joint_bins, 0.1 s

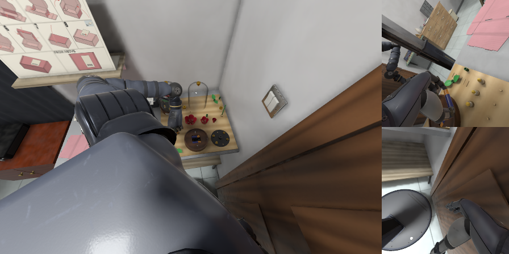R joints -46 5 -9 126 0 -68 3, 153 -164 807, -43 0 -90, 89 15 -43, 96, tips 15 -12 123, 21 106 124, 4 106 125, -13 107 122, -28 104 102. L joints -21 67 -8 106 96 -85 -139, 252 368 903, 14 -18 -97, 82 57 1, 29, tips 15 -16 124, 15 -76 125, 7 -45 64, -10 -42 56, -22 -42 51. Torso joints 842. Base. Head 51 60. Camera 92 52 1537, 31 38 -87, 77 -63 0

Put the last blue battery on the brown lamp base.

128 128 128 128 128 128 128 255 128 128 128 128 128 128 128 128 128 128 128 128 128 128 128 152 117 106 133 110 107 128 36 128 128 128 128 128 128 128 128 128 128 128 128 128 128 128 128 128 128 128 128 128
